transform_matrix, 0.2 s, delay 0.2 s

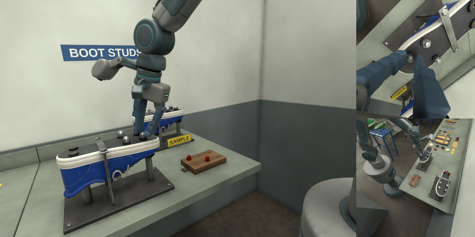R 545 181 200, 30 12 -95, 87 38 32, 21. Camera 88 420 353, 74 -63 -25, -66 -75 -7
matrix: -0.403 0.866 0.296 0.545 0.915 0.384 0.123 0.181 -0.007 0.321 -0.947 0.200; gripper: 0.021

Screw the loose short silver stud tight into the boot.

matrix: -0.915 0.383 0.124 0.540 0.403 0.867 0.293 0.185 0.004 0.318 -0.948 0.200
